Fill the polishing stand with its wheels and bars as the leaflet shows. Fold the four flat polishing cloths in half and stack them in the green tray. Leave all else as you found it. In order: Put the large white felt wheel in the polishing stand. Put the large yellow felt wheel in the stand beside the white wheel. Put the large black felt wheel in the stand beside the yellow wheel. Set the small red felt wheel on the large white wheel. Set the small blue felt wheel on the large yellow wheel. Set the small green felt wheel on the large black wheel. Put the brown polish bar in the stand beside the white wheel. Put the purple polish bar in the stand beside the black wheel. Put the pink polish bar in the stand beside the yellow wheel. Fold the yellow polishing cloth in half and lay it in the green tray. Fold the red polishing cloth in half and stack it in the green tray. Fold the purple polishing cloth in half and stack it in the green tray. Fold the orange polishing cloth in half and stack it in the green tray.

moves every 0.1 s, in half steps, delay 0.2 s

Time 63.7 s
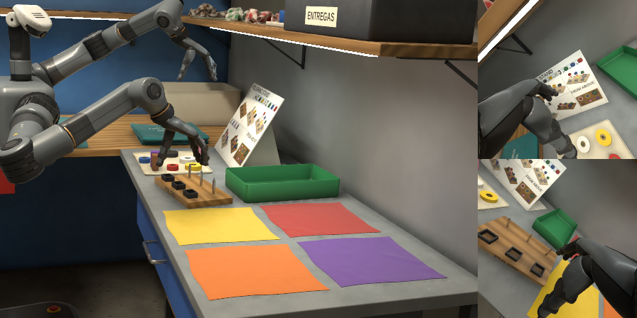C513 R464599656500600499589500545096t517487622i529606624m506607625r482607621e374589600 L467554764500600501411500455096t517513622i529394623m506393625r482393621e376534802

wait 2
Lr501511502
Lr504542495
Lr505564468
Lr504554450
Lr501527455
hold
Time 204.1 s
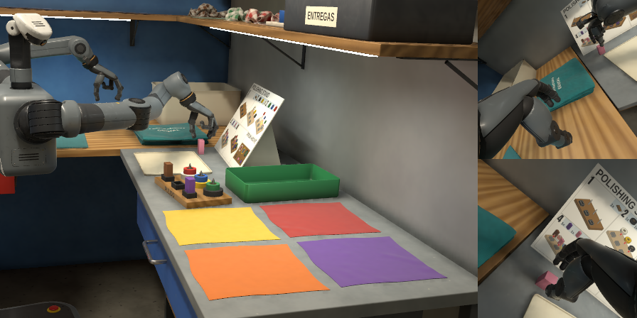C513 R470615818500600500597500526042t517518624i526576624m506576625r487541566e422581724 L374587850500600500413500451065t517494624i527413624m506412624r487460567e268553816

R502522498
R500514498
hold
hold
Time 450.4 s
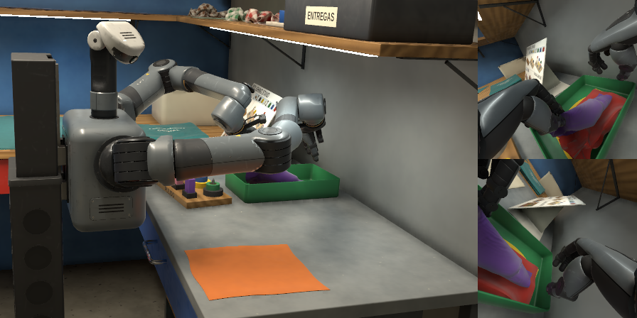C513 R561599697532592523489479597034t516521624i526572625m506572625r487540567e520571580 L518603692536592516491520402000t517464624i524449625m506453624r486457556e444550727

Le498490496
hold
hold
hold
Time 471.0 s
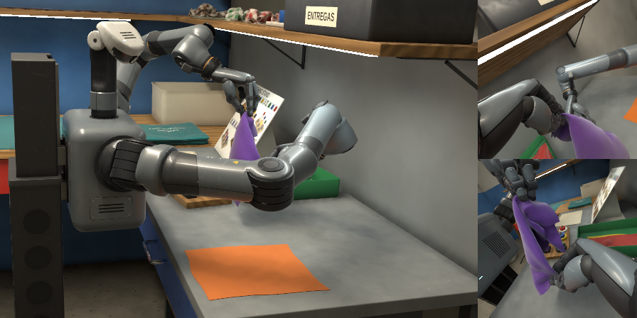C513 R519599630426561472471508595000t517536624i524550625m506548625r487541558e519581546 L509560641536592487408538513000t517464624i524450625m506454624r486457556e420533726

hold
Rr500501499
Rr500501499
hold
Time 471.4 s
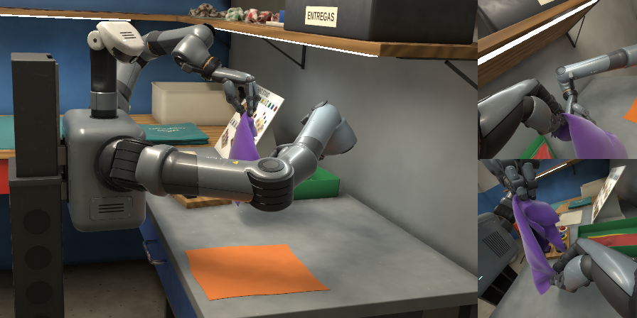C513 R519599630426561472471508595000t517536624i524550625m506548625r487542557e519581546 L509560642536592487408538513000t517464624i524450625m506454624r486457556e420533726

hold
hold
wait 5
R502500498500502498500 L500500502500496502500
R508498497503504494500 L498502504500490502500
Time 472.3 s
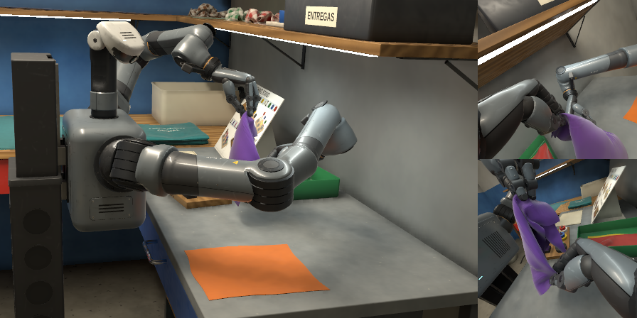C513 R519599630426561472471508595000t517536624i524550625m506548625r486543556e519581546 L509560642536592487408538513000t517464624i524450625m506454624r486457556e420533726

R512494497505506491500 L498504504500486502500
R516492498507506489500 L495504505498482502500
R518492500509506489500 L495504507498480502500
R520492504510506487500 L497506510500478502500e500482486
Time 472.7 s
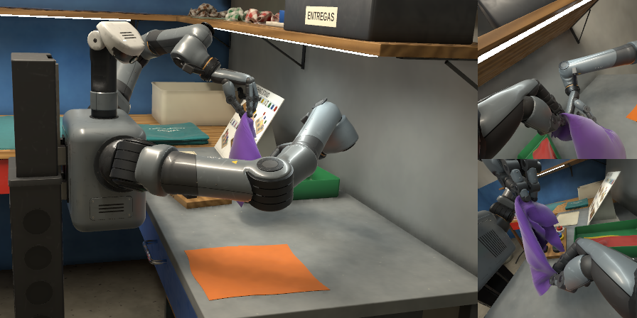C513 R521599630428565475474508596000t517536624i524550625m506548625r486543556e519580544 L509561642536593489407537507000t517464624i524450625m506454624r486457556e420532725

R521492507510506487500e497486494 L497508510500476502500
R521490507510506487500 L495508509498476502500
R521490509510508485500 L495508509498478502500
R521490511510508485500 L497508510498478502500
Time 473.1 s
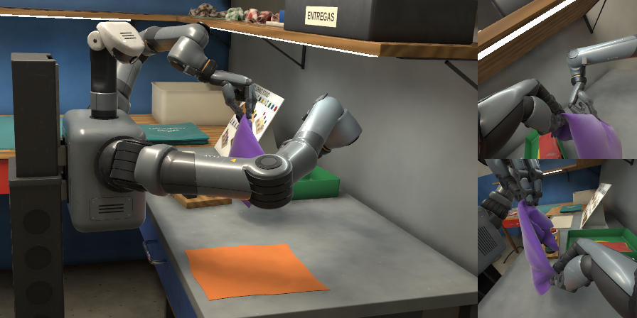C513 R526597631434573484479502598000t517536624i524550625m506548625r486543556e518578543 L508563645536593494407535489000t517464624i524450625m506454624r486457556e421529722

R523490511508508485500 L499508510498478500500
R523490513508506485500 L499508510498478500500
R520490515510506485500 L499510510498478500500
R520488517510506485500 L499510510498478500500
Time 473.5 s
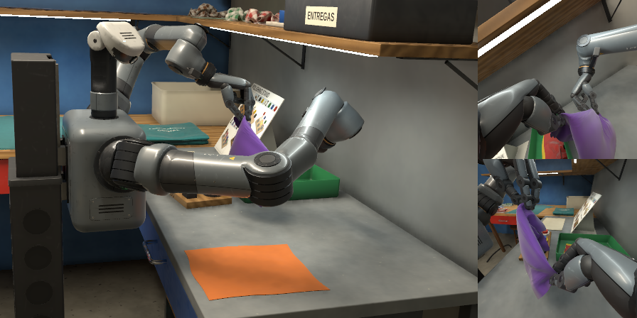C513 R531595634442581493484498599000t517536624i524550625m506548625r486543556e518577542 L507565647536593498410534473000t517464624i524450625m506454624r486457556e422527720

R522488517510506483500 L499510508498480500500
R522488519510506483500 L501510508498480500500
R522486521510506483500 L501512512498478500500
R521486523510508481500 L502512514498476500500
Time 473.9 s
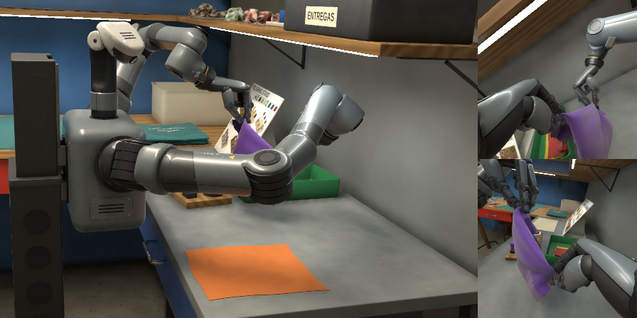C513 R536593638452588501488492599000t517536624i524550625m506548625r486543556e518576542 L507567649537593502416534459000t517464624i524450625m506454624r486457556e425524717

R523486525512508481500 L504512515498476498500
R523486527512508481500 L504514515498478498500
R523484531512508481500 L506516517498478498500e512488483
R522484535513508479500 L508516519498476496500
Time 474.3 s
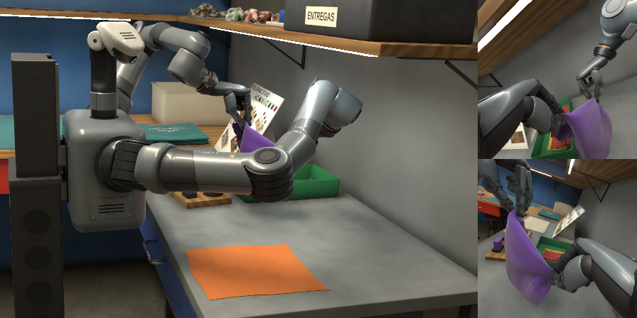C513 R542590644464593511491485598000t517536624i524550625m506548625r486543556e518575543 L508569652537593507425534444000t518464624i524450625m506454624r486457556e428522714

R522486535513508479500 L508514521497476496500
R520486537513508479500 L508514521497478496500
R518486538512508481500e500490504 L509514523498480496500
R516486538510510481500e501488506 L509514523498480496500
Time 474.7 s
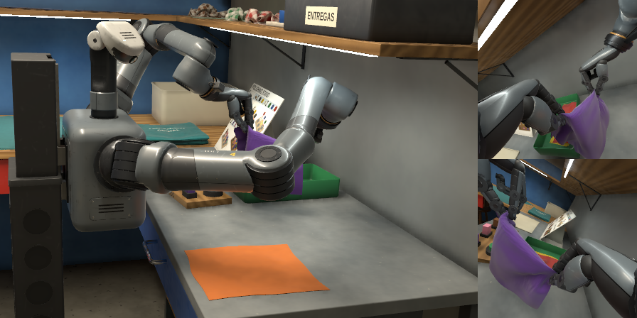C513 R547587651480595522494477597000t517536624i524550625m506547625r486543556e519574544 L509573657538592511436535431000t518464624i524450625m506454624r486457556e432520710

R516486538510510483500 L509512523498480496500
R513488540510508483500 L509512523498482496500
R511492540508506485500 L509512525498484498500
R507494541506506487500 L509508527498486498500
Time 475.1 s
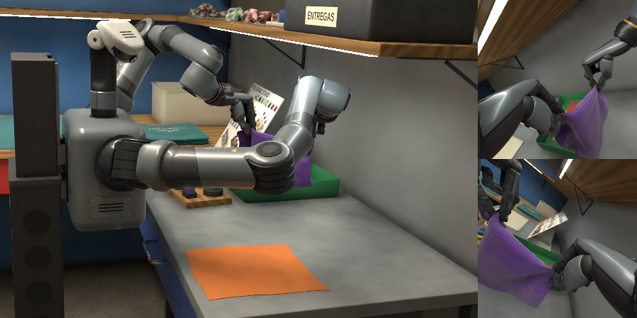C513 R551584660494595530497470595000t517536624i524550625m506547625r486543556e519573547 L511576662539591516449536422000t518464624i524450625m506454624r486457556e435520709

R507496541505506489500 L509504527498486496500
R505496541505504489500 L507504525498488496500
R505496539505504489500 L507504527498488498500
R505496541505504489500 L507504529498488498500
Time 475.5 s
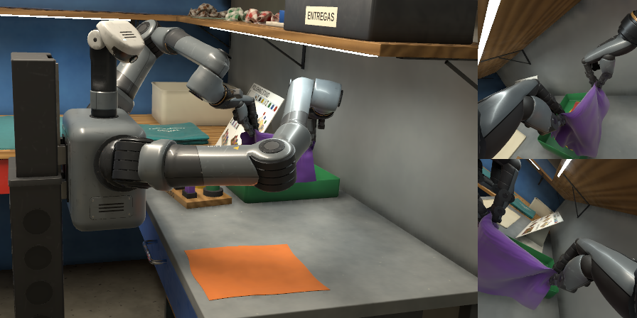C513 R553583668503594534497466594000t517536624i524550625m506547625r486543556e520572551 L513577667539590519457536417000t518464624i524450625m506455624r486457556e436521709

R505498543505504489500 L504506531498488496500
R503498545505504491500 L504506531498490496500
R501498546505502491500e502494530 L504504533498490496500
R503500547503502490500e500490530 L504504535500488496500
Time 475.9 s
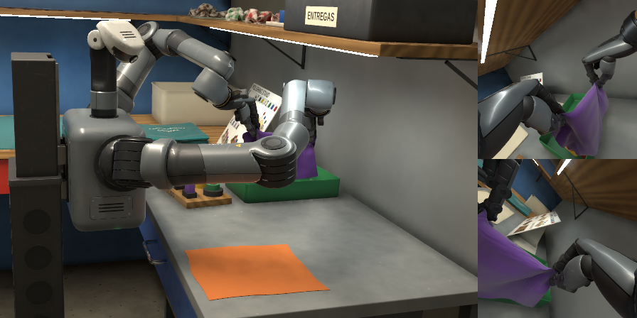C513 R554582679513592538497462593000t517536624i524550625m506547624r486543556e521572557 L514578675539589521466535413000t518464624i524450625m506455624r486457556e436522711

R503498547503504490500 L504504537500490496500
R501498546503504490500 L502504536498490498500
R498500548505502493500 L501506538498490498500
R498500548505502493500 L501504538500492496500
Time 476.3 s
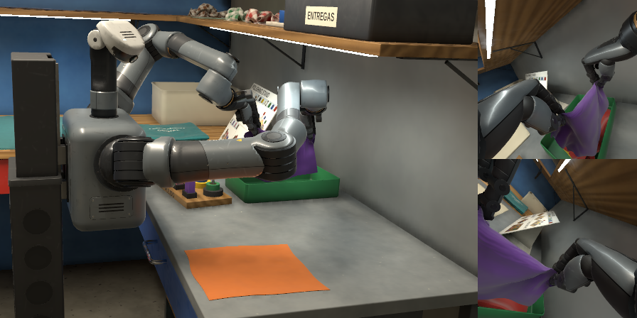C513 R555582689520590540496460592000t517536624i524550625m506547624r486543556e521570565 L515579682540588524474536410000t518464624i524450625m506455624r486457556e435524713

R500500550503500492500 L501504538500492496500
R498500550503500492500 L499504540498492496500
R498502552503500492500 L499504544498492496500e476508513
R496502552503500494500 L497504544500494498500
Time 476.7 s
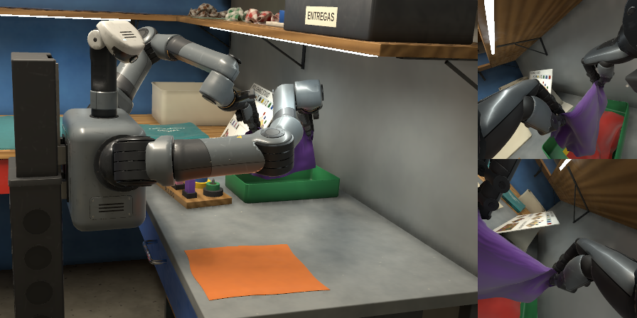C513 R555582698524588541495459591000t517536624i524550625m506547624r486543556e521570574 L515580690540588526480536409000t518464624i524450625m506455624r486457556e432526717

R496502552503500494500 L497502544500496498500
R496502552502498496500 L497504544500496496500
R494502550502498496500 L497504542500496496500
R495500544500498496500 L497502538
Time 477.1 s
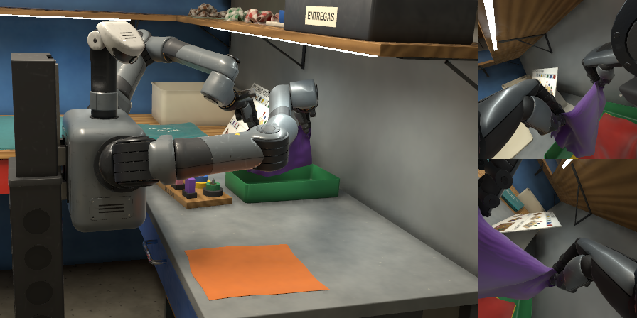C513 R554582711528586543492457590000t517536624i524550625m506547624r486543556e519571584 L515581701541587527485535408000t518464624i524450625m506455623r486457556e427529721

R496502532500498498500e486490533 L496500530500498498500
R497500522 L495500522
R499500512 L499500510
L500500502
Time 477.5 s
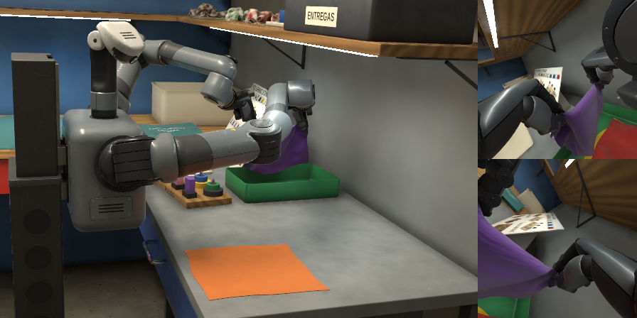C513 R553583720529585544490457590000t517536624i524550625m506547624r486543556e515570594 L514582709543586528488536407000t518464624i524450625m506455623r486457556e422532724

hold
hold
hold
hold
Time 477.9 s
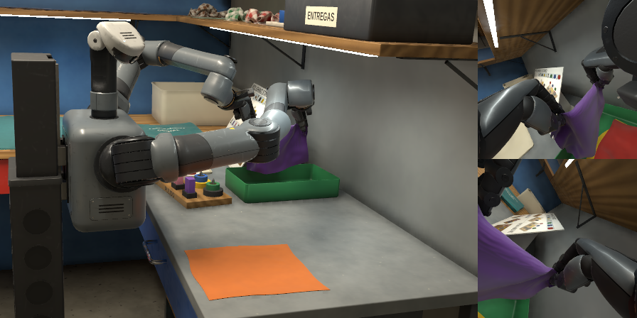C513 R553582721529585544490457590000t517536624i524550625m506547624r486543556e515569596 L514582709542586528488536407000t518464624i524450625m506455623r486457556e421532725

hold
hold
hold
hold
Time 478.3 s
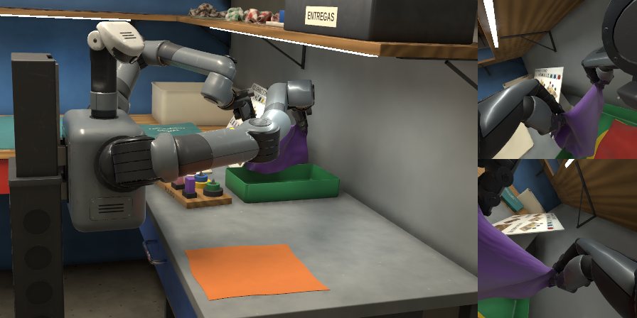C513 R553582721529585544490457590000t517536624i524550625m506547624r486543556e515569596 L514582709543586528488536407000t518464624i524450625m506455623r486457556e421532725

hold
hold
hold
R499504506 L498504504498500500500
R501508512498498498500 L495510509496500500500
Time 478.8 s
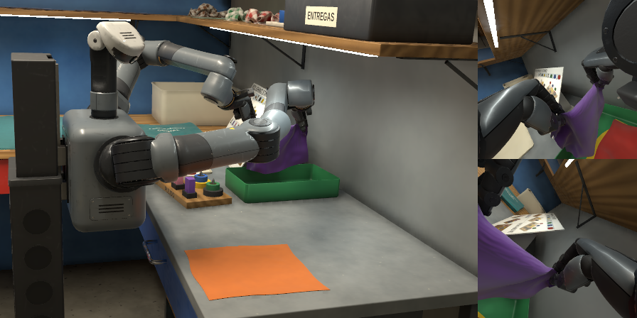C513 R553583721529585544490457590000t517536624i524550625m506547624r486543556e515569596 L514582709543586528488536407000t518464624i524450625m506455623r486457556e421532725

R500514516496498498500 L494516513
R500516516496500500500 L494518513496500500500
R501520512496500500500 L495520507496498500500
R501520508496500500500 L495520505
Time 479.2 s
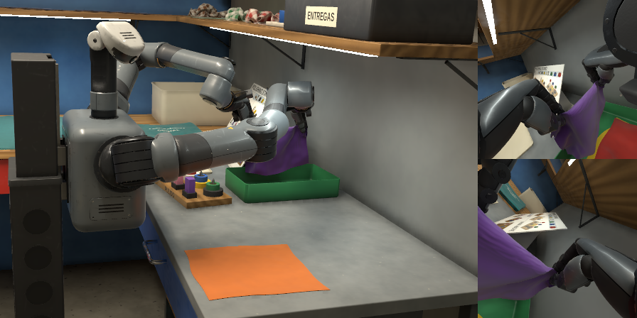C513 R553585724529585543489458590000t517536624i524550625m506547624r486543556e513570599 L513585711543587526488534407000t518464624i524450625m506455623r486457556e419534726

R502522504496500500500 L498522502498500500500
R504522502496500500500 L500524500496500502500
R504524500494500499500 L500524496
R504524497 L503524494498500500500
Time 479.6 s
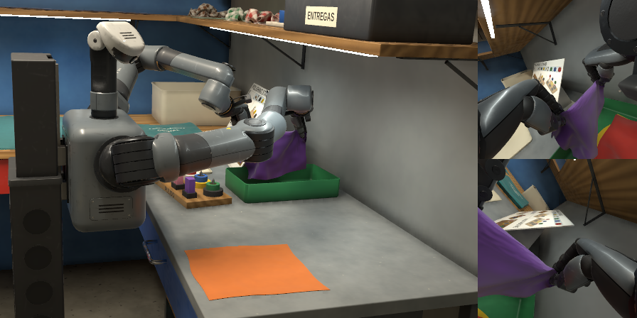C513 R553589725529586541488461591000t517536624i524550625m506547624r486543556e512571602 L512589712543587525489532406000t518464624i524450625m506455623r486457556e419536727

R505520495496500500500 L503520492
R505516493496500500500 L503518490498500500500
R503514490 L506514487
R506512485496500498500 L506514481e524490489
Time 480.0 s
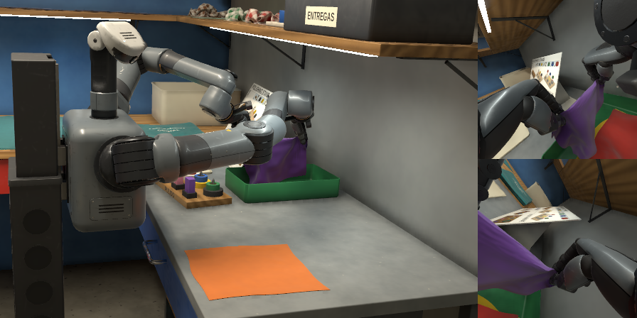C513 R554594725530588537488464593000t517536624i524550625m506547624r486543556e511572603 L513594711542588523489530405000t518464624i524450625m506455623r486457556e421536727

R508512481 L507512477498500502500e524488487
R509510479498500500500 L507512477
R508510481 L507510479
R506508483498500500500 L507510479498500500500
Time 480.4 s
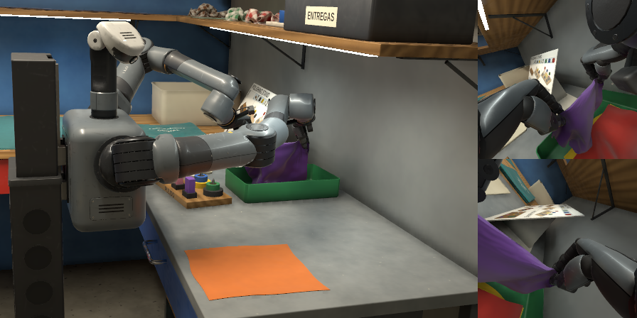C513 R556597721530588536488467593000t517537624i524550625m506547624r486543556e513573600 L515597707542588522489529405000t518464624i524450625m506455623r486457556e426535725

R506510483 L507510479
R506508483498500500500 L507510479
R506508485 L506508481498500500500
R506506485498500500500 L504508482
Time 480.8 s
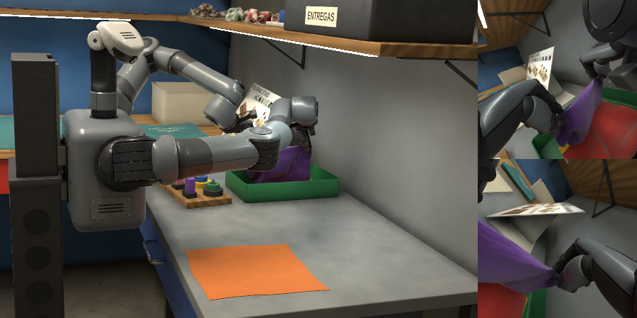C513 R557599717531589534488468594000t517537624i524550625m506547624r486543556e515574596 L516600702542588521489528405000t518464624i524450625m506455623r486457556e431534723

R504504486 L504506484
R503502492 L503504488
R500502500 L500504498
R497502506 L495504509498500500500
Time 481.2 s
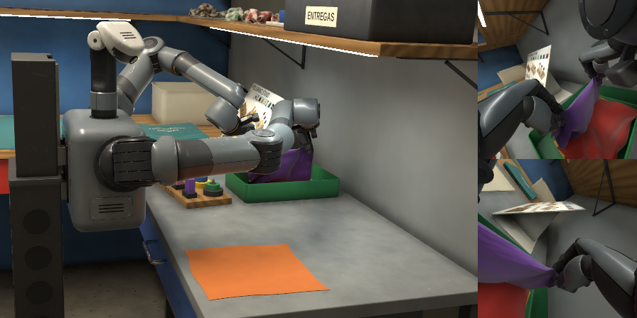C513 R558600714531589534488469594000t517537624i524550625m506547624r486543556e516575593 L517601699542588521489528405000t518464624i524450625m506455623r486457556e435533721

R496500514498500500500 L492504519
R494498519 L491504523
R493500521 L491504525
R496500520 L493506525498500500500
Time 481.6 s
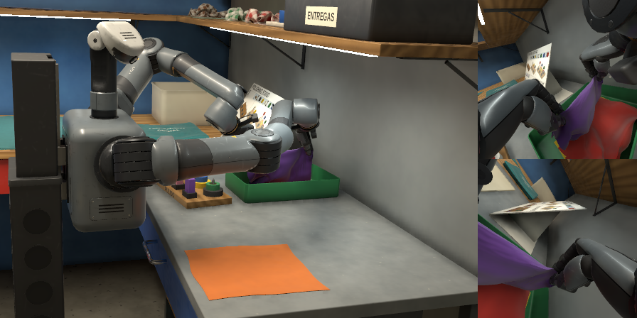C513 R558600716530589533488469594000t517537624i524550625m506547624r486543556e516575595 L517602701542589520489527404000t518464624i524450625m506455623r486457556e434534722

R494498519498500500500e487488523 L493506525
R494500517 L491504525
R494500513 L494504519
R497500510 L497502512
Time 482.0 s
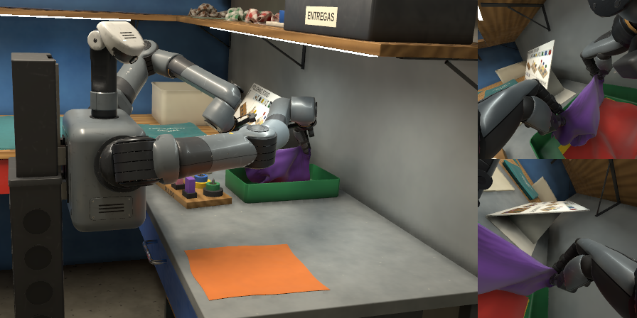C513 R556600720530590532488470595000t517537624i524550625m506547624r486543556e513574600 L515604707542589519489526404000t518464624i524450625m506455623r486457556e429536725

L499500506
hold
hold
hold
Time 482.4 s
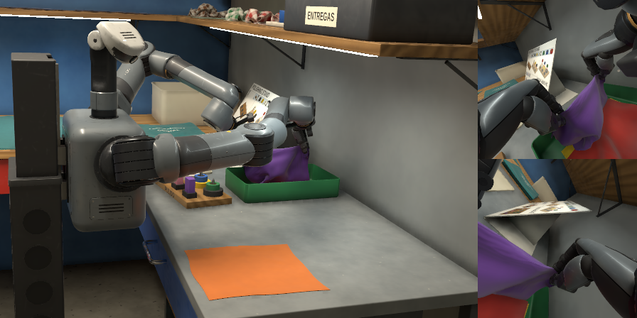C513 R556601722530590532488470595000t517537624i524550625m506547624r486543556e511573602 L514604709542589519489526404000t518464624i524450625m506455623r486457556e426537727

hold
hold
hold
hold
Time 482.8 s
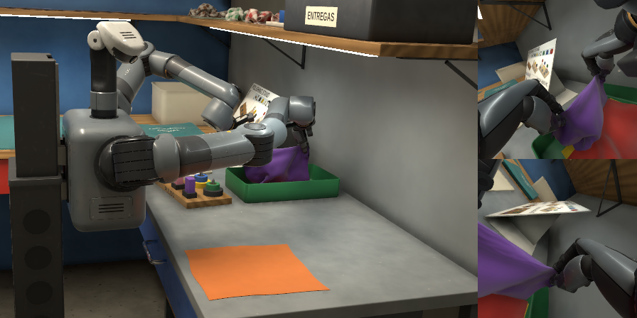C513 R556601722531590532488470595000t517537624i524550625m506547624r486543556e512573602 L514604709542589519489526404000t518464624i524450625m506455623r486457556e426537727

R502504500 L502508500
R506512499 L506516499500502502500
R508518497 L508522499
R511520495500502500500 L508522497
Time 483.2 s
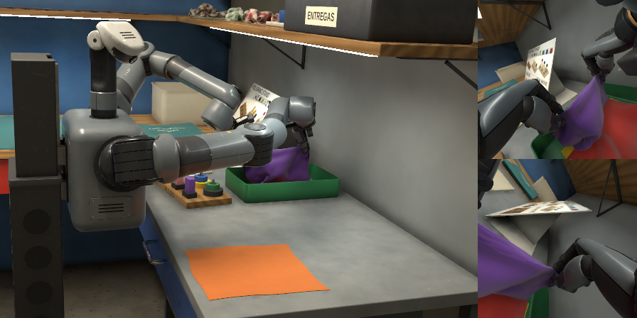C513 R556601722531590532488470595000t517537624i524550625m506547624r486543556e511574602 L515605709542589519488526404000t518464624i524450625m506455623r486457556e427537727

R509518491 L509520495
R508514487 L507520493
R508514483498500500500 L505518489
R508512481 L506516487e522494488
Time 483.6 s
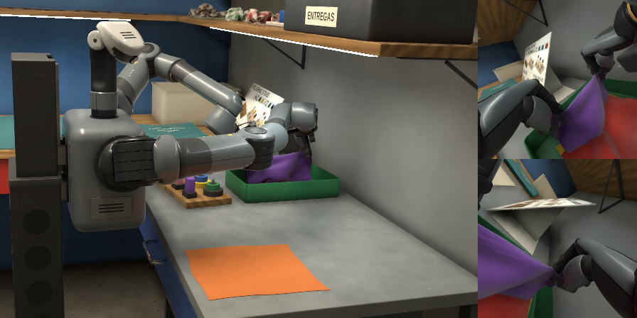C513 R558605720531590532489471595000t517537624i524550625m506547624r486543556e512576602 L516610709541589519488526404000t518464624i524450625m506455623r486457556e431538726

R509510477498500500500 L506512485
R509510473498500500500 L506512481
R507510473498500500500 L506512481
R507510475498500500500 L506510483
